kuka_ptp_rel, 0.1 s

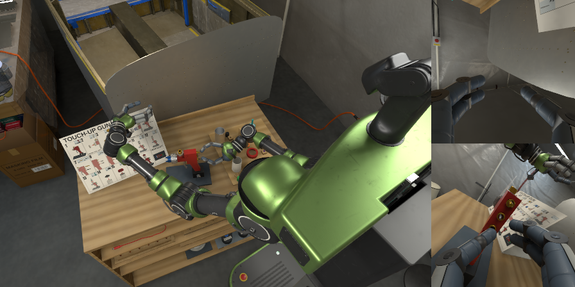R joints -15 13 77 65 -85 -30, 573 126 1038, 40 92 0, 70 -31 64, 18, tips 0 -18 146, 12 17 146, -12 16 147. L joints 23 38 70 67 -53 -154, 792 284 1248, 42 -90 -11, 91 42 -4, 51, tips 0 34 145, 12 -33 146, -12 -34 146. Torso joints 736. Base. Camera -84 457 2066, 52 -32 -79, -53 -85 -1

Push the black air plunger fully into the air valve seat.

R: PTP_REL {A1 1.32, A2 -0.71, A3 1.80, A4 -1.35, A5 -1.89, A6 -1.58}
R: GRIP(9.6)
R: SET_thumb({thumb_x 0.0, thumb_y 2.7, thumb_z -0.9})
R: SET_index({index_x 0.0, index_y -2.0, index_z 0.0})
R: SET_middle({middle_x 0.0, middle_y -1.0, middle_z 0.0})
L: GRIP(50.5)
